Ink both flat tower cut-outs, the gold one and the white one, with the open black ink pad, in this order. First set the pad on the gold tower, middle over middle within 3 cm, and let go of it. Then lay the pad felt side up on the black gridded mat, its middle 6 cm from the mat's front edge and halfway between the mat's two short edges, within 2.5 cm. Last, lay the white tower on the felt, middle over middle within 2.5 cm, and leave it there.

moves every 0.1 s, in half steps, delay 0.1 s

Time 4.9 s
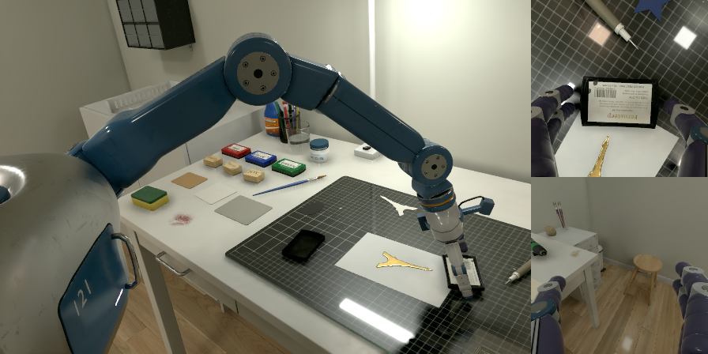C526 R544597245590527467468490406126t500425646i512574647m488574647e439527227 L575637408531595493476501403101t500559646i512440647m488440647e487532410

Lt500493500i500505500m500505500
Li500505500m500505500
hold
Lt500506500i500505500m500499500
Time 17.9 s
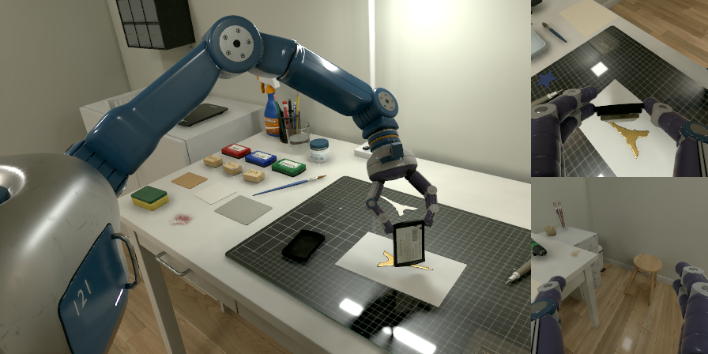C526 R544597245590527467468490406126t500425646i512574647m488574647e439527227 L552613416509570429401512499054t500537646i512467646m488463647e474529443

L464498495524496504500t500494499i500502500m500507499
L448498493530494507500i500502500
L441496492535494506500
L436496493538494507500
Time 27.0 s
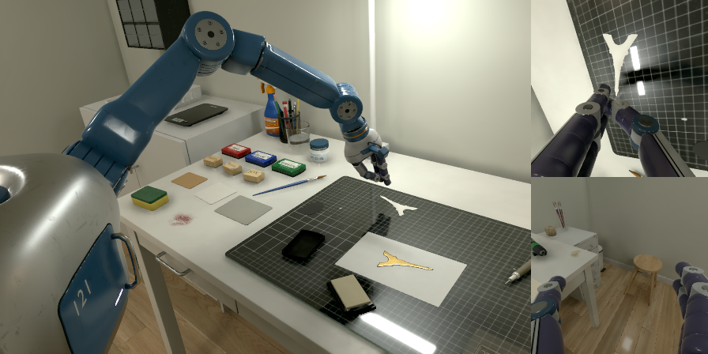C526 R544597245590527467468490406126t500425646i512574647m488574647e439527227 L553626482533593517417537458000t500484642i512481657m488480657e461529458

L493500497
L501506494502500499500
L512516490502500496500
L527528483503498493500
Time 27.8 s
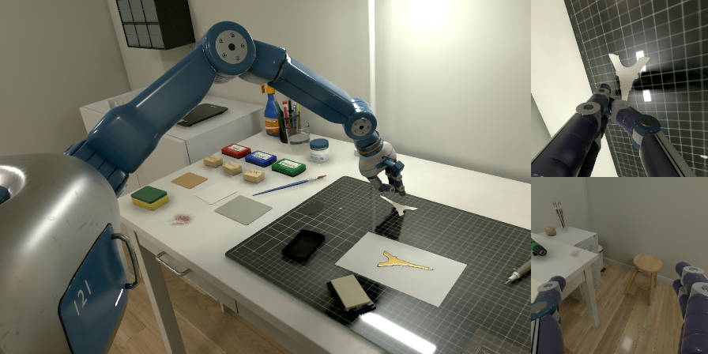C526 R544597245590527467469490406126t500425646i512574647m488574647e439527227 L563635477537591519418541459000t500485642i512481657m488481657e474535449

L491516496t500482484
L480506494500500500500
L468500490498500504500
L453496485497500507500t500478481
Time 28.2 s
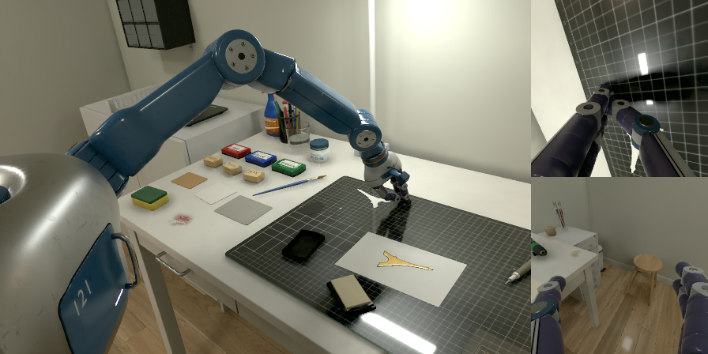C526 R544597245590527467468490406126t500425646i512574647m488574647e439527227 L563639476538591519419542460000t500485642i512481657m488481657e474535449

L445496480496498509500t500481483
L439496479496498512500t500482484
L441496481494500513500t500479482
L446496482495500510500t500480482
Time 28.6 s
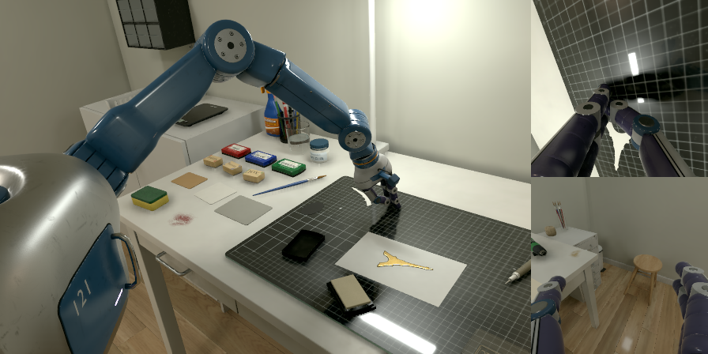C526 R544597245590527467468490406126t500425646i512574647m488574647e439527227 L554638471532593516416536458000t500484642i512481657m488481657e468531453

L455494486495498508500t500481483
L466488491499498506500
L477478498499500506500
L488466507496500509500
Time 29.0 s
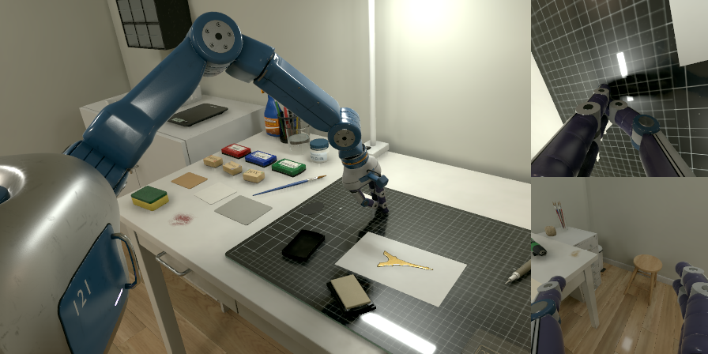C526 R544597245590527467468490406126t500425646i512574647m488574647e439527227 L548637468528595514415531458000t500484642i512481657m488480657e464528455

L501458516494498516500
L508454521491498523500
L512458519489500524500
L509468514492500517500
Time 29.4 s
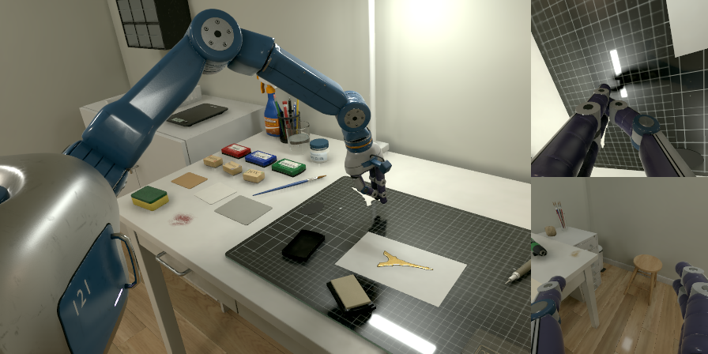C526 R544597245590527467469490406126t500425646i512574647m488574647e439527227 L550628472514599508412516456000t500484642i512481657m488481657e469529451

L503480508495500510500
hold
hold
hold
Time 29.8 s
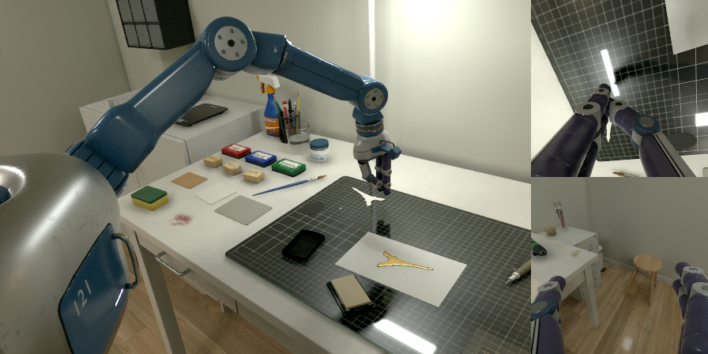C526 R544597245590527467469490406126t500425646i512574647m488574647e439527227 L551626473509599505411510456000t500484642i512481657m488481657e471531449

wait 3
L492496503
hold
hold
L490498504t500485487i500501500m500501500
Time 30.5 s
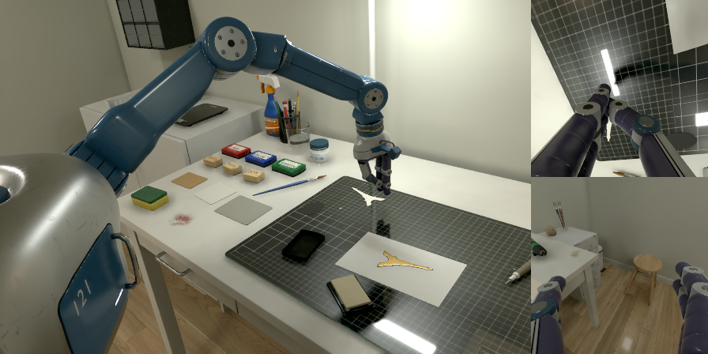C526 R544597245590527467468490406126t500425646i512574647m488574647e439527227 L551626473509599505411511456000t500484642i512481657m488481657e471531449

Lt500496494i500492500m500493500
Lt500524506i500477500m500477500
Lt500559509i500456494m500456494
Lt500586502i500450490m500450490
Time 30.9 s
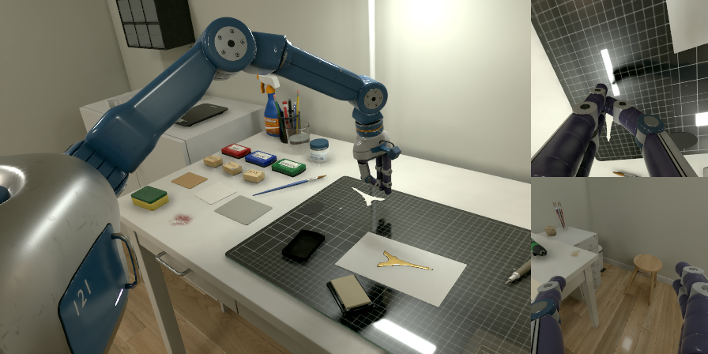C526 R544597245590527467468490406126t500425646i512574647m488574647e439527227 L551626473509599505411511456022t500503647i512464658m488464658e471531449

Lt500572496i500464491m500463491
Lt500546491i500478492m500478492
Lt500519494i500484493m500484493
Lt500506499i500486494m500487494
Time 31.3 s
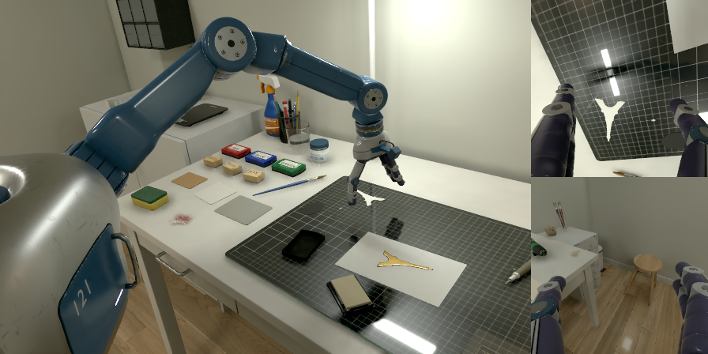C526 R544597245590527467468490406126t500425646i512574647m488574647e439527227 L551626473509599505411511456126t500576643i512433651m488433651e471531449

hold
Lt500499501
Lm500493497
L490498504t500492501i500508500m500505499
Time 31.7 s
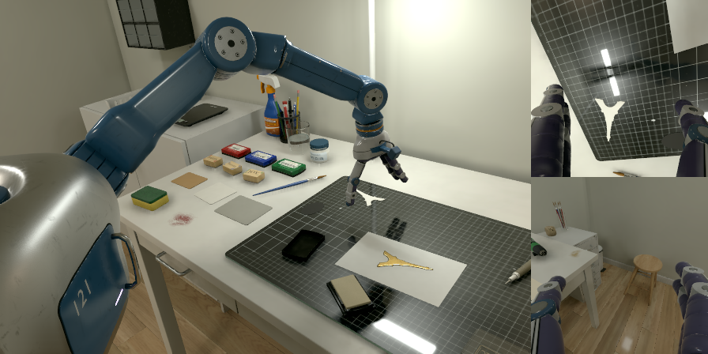C526 R544597245590527467468490406126t500425646i512574647m488574647e439527227 L551626473509599505411511456126t500576644i512424648m488427649e471531449

L490500514t500485501i500513500m500511499
L486504530499500503500
L481510552t500489500i500506497m500505497
L476516570499500506500t500493500i500507498m500506498
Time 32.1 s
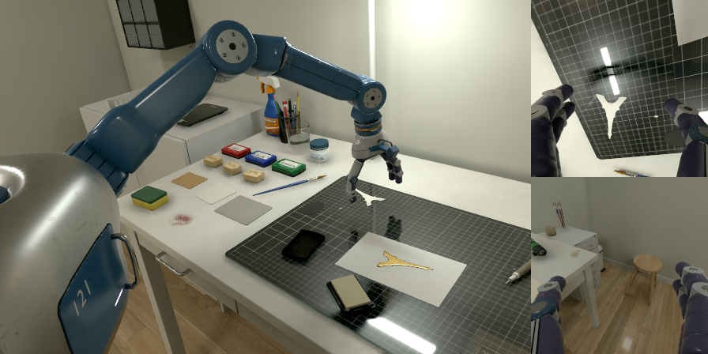C526 R544597245590527467469490406126t500425646i512574647m488574647e439527227 L550627478508600504411509456106t500561645i512438648m488438648e471534451

L474518578499500506500t500495500i500509499m500508499
L473518574499500506500t500495500i500511499m500511499
L477512553t500495500i500512500m500511500
L481506533501500502500t500494500i500512498m500512499
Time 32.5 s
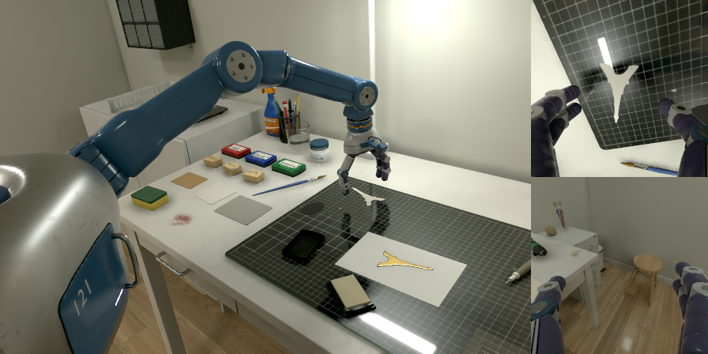C526 R544597245590527467469490406126t500425646i512574647m488574647e439527227 L547632494505600502410505457086t500554645i512451646m488450646e473544455

L485498514t500493500i500513492m500512493
L486496504t500492500i500513487m500512489
Lt500492498i500512487m500513486
Lt500492495i500511491m500511490
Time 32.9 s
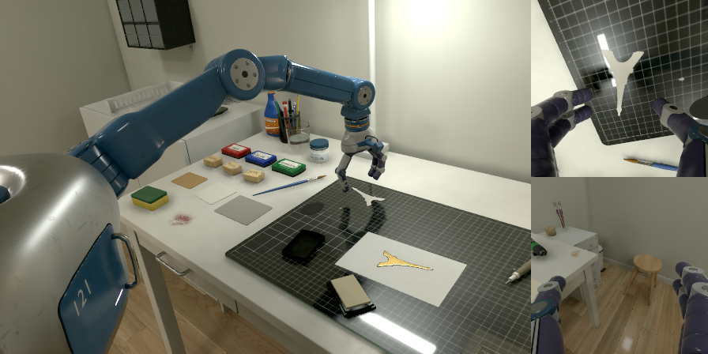C526 R544597245590527467468490406126t500425646i512574647m488574647e439527227 L546632495505600503410505457064t500546645i512466635m488465637e473546456

Lt500492491i500510496m500511494
Lt500490488i500509499m500510498
Lt500489488i500506499m500506499
Lt500491492i500505499m500505499
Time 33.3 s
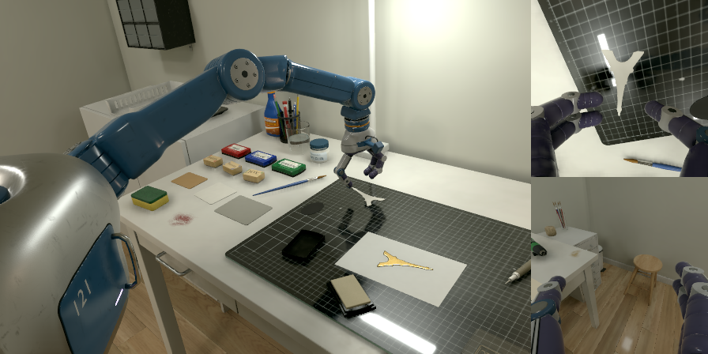C526 R544597245590527467468490406126t500425646i512574647m488574647e439527227 L546632495505600503410505457038t500532631i512477631m488477631e473546456

Lt500493497m500503500
Lt500494499i500502500
Lt500494500
hold
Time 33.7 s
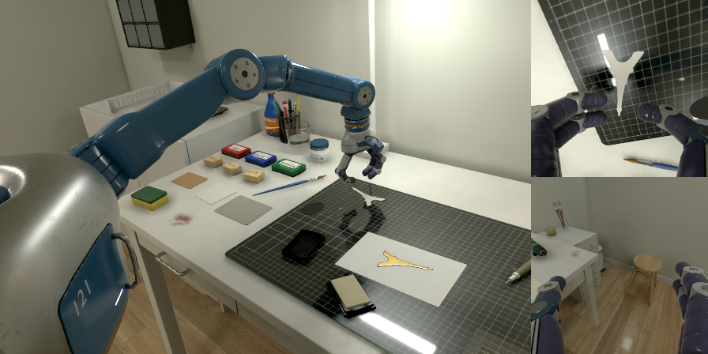C526 R544597245590527467468490406126t500425646i512574647m488574647e439527227 L546632495505600503410505457028t500525629i512479631m488479631e473546456

Lt500497499i500501499m500501499
L487498499t500500499i500501500m500501500
L487504499t500499499i500502499m500502499
L487512499t500500501i500501500m500501500
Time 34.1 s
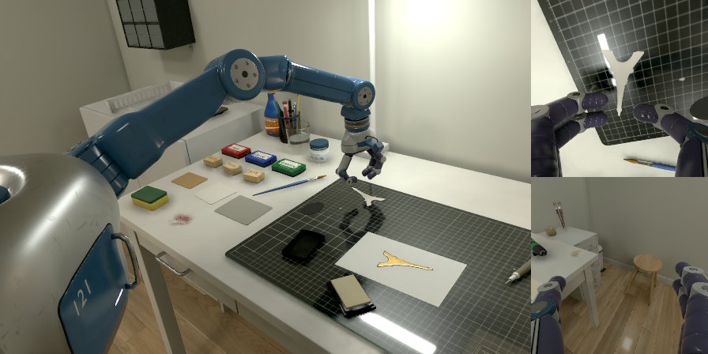C526 R544597245590527467468490406126t500425646i512574647m488574647e439527227 L547633495504600503410505457026t500523628i512480630m488480630e474546456

L487524499t500498501i500499500m500499500
L489532498
L489532498
L487528499
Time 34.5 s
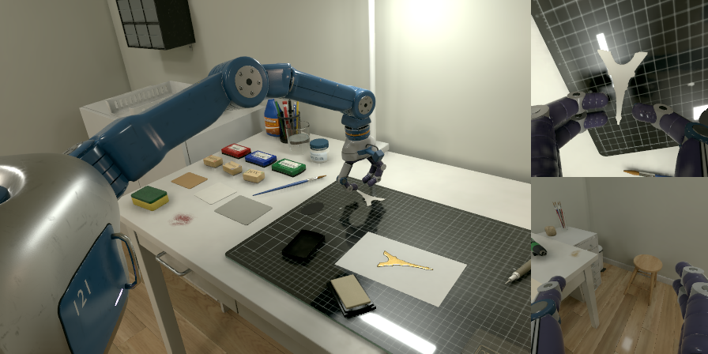C526 R544597245590527467469490406126t500425646i512574647m488574647e439527227 L547640495504600503410505457025t500522629i512480630m488479630e475550455

L487518499
L487510499
L487504499
hold
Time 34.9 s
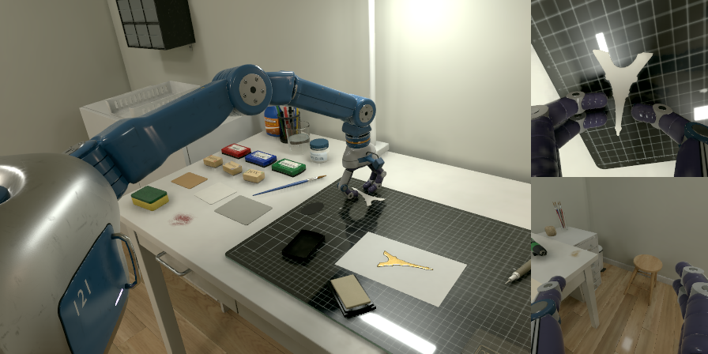C526 R544597245590527467468490406126t500425646i512574647m488574647e439527227 L547643495504600503410505457025t500521629i512480630m488479630e476553455

L487500499
Lt500501501
Lt500496501i500504500m500505500
hold
Li500504500
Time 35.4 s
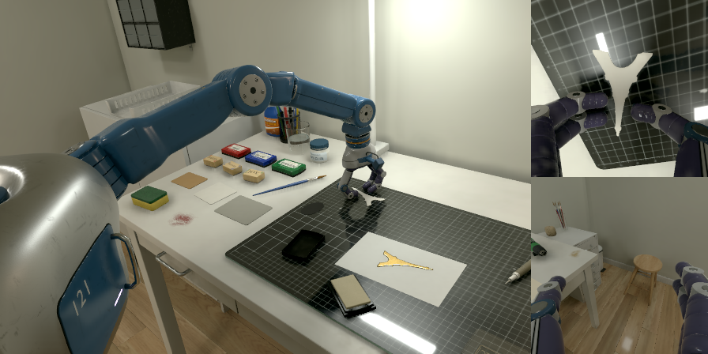C526 R544597245590527467468490406126t500425646i512574647m488574647e439527227 L547643495504600503410505457019t500518629i512482630m488482630e476553455

L487500499t500497501i500504500m500505500
Li500504500m500505500
Lt500498501i500504500
Lt500498500i500504500m500505500
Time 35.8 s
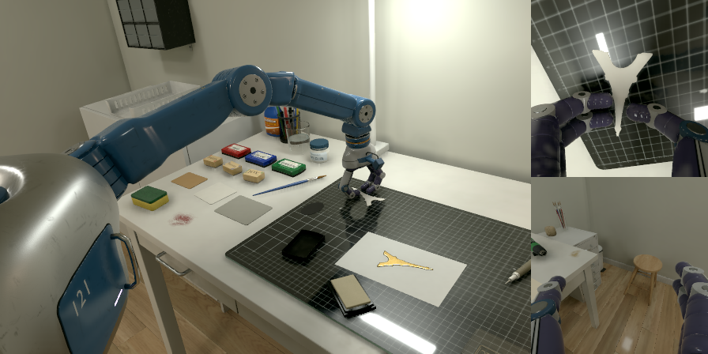C526 R544597245590527467468490406126t500425646i512574647m488574647e439527227 L547643495504600503410505457012t500515629i512486630m488487630e476553455

Lt500497501i500504501m500505501
Lt500497501i500504500m500505500
Lt500497501i500505500m500505500
Lt500501500i500501499m500501499
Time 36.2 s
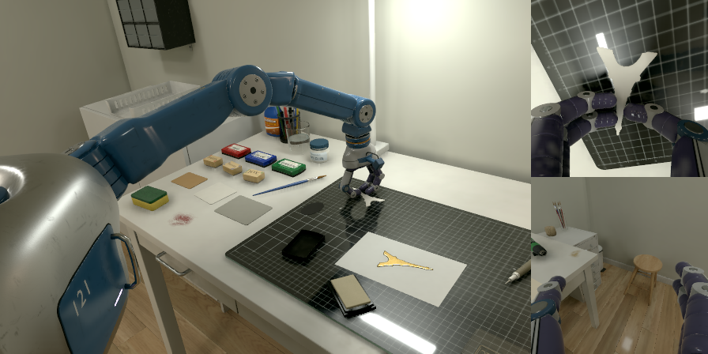C526 R544597245590527467468490406126t500425646i512574647m488574647e439527227 L547643495505600503410505457006t500513629i512489631m488491631e476553455

Lt500500499i500502498m500502498
hold
Li500501499m500501499
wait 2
L486496497
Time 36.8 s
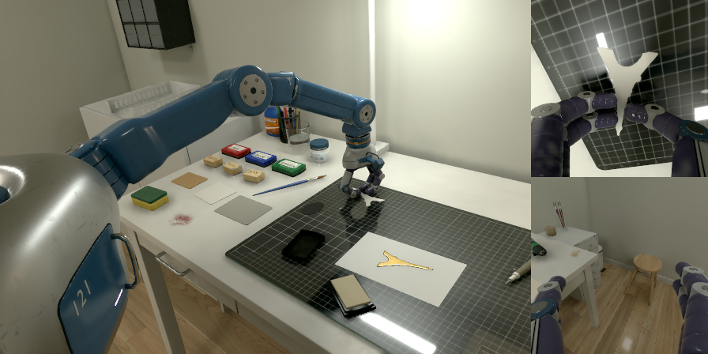C526 R544597245590527467468490406126t500425646i512574647m488574647e439527227 L547643495505600503410505457006t500513628i512489630m488491630e476553455

L486492497
L487484499
L486476500t500499500
L486468500
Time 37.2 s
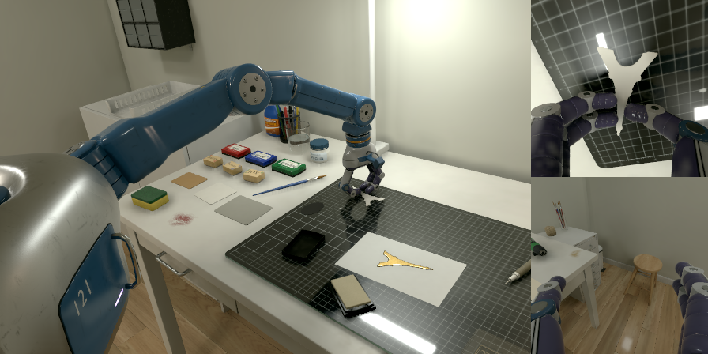C526 R544597245590527467468490406126t500425646i512574647m488574647e439527227 L547641495505600503410505457006t500514628i512490630m488492630e476551455

L485466498
L487470499t500498500
L487478499
L487486499m500502500
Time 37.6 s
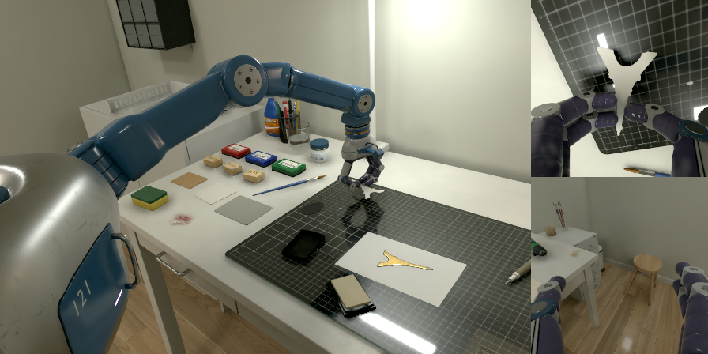C526 R544597245590527467468490406126t500425646i512574647m488574647e439527227 L547636495505600503410505457006t500513629i512489630m488491630e474548455

L486492497501500502500t500498499i500502500
hold
hold
L484496486
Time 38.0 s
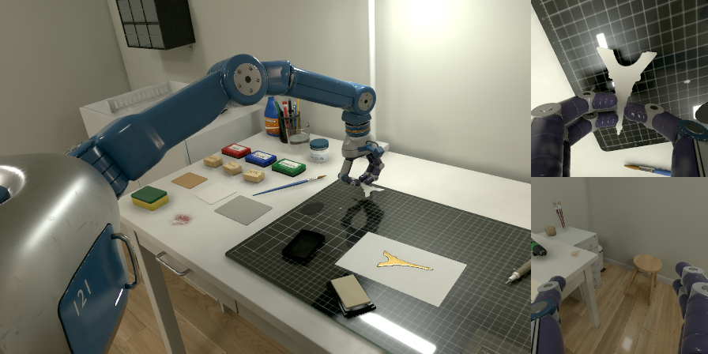C526 R544597245590527467468490406126t500425646i512574647m488574647e439527227 L547635495504600503410505457006t500513629i512490631m488492631e475548455

L480496468500500500500
L474492443500502500500
L467490422501502502500
L464490409501504502500
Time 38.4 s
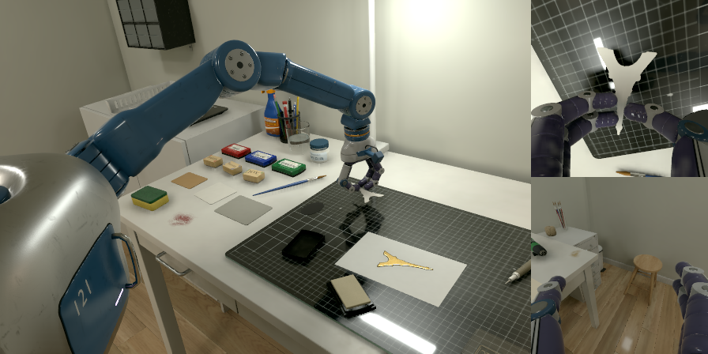C526 R544597245590527467468490406126t500425646i512574647m488574647e439527227 L544635484504600503409505459006t500513629i512490631m488492631e470538455

L464492402499504503500
L464492402498504501500
L465494404498504501500
L464492402498506504500
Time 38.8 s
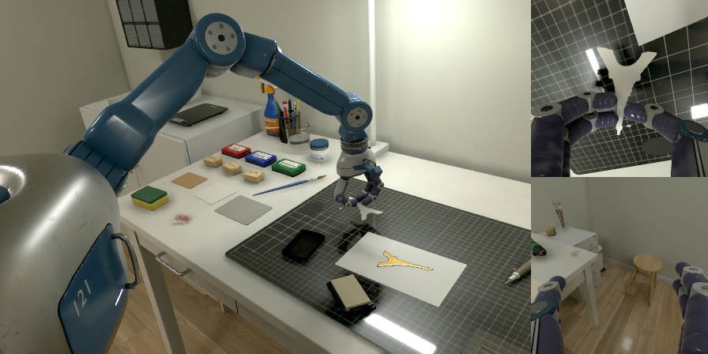C526 R544597245590527467468490406126t500425646i512574647m488574647e439527227 L538634463504600503407505463006t500513629i512490631m488492631e466527452

L465492404498506504500
L467492403498504501500
L466494401498504501500
L466494401497506502500
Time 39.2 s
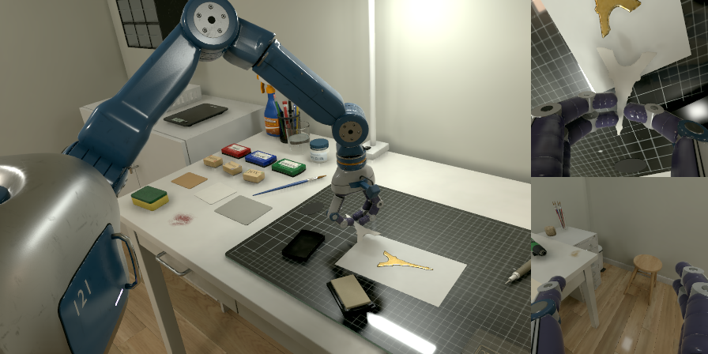C526 R544597245590527467468490406126t500425646i512574647m488574647e439527227 L532633442503600503406503466006t500513629i512490631m488492631e466519443

L466494401497506502500
L469494402498504501500
L470494403498504501500
L472498407497506502500
